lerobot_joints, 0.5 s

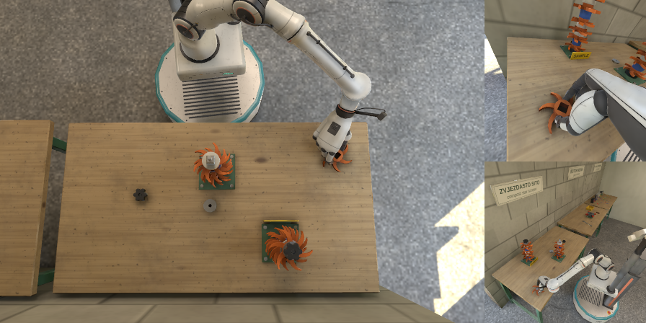R joints -54 38 79 -67 72 112, 604 488 23, 26 24 -94, 67 -74 -1, 23, tips 22 36 176, 22 100 178, 9 61 98, -14 57 88, -30 57 79. Torso joints 311. Base. Camera 800 103 1214, -17 2 -98, 11 99 0
{"j1.pos": -53.8, "j2.pos": 38.0, "j3.pos": 79.4, "j4.pos": -67.1, "j5.pos": 71.7, "j6.pos": 112.2, "grip.pos": 17, "thumb_x.pos": 21.6, "thumb_y.pos": 35.8, "thumb_z.pos": 176.2, "index_x.pos": 22.4, "index_y.pos": 99.8, "index_z.pos": 177.6, "middle_x.pos": 9.0, "middle_y.pos": 61.4, "middle_z.pos": 97.7, "ring_x.pos": -13.7, "ring_y.pos": 57.3, "ring_z.pos": 87.6, "little_x.pos": -29.6, "little_y.pos": 56.8, "little_z.pos": 78.8, "t1.pos": 310.5, "forward.pos": 0.0, "left.pos": 0.0, "turn_left.pos": 0.0}

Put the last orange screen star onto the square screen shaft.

{"j1.pos": -52.9, "j2.pos": 34.2, "j3.pos": 80.0, "j4.pos": -66.8, "j5.pos": 74.5, "j6.pos": 108.6, "grip.pos": 6, "thumb_x.pos": 24.2, "thumb_y.pos": 69.5, "thumb_z.pos": 165.4, "index_x.pos": 25.6, "index_y.pos": 66.4, "index_z.pos": 166.6, "middle_x.pos": 9.1, "middle_y.pos": 62.3, "middle_z.pos": 89.9, "ring_x.pos": -14.7, "ring_y.pos": 58.9, "ring_z.pos": 80.0, "little_x.pos": -30.1, "little_y.pos": 58.7, "little_z.pos": 72.9, "t1.pos": 310.6, "forward.pos": 0.0, "left.pos": -0.1, "turn_left.pos": 0.0}
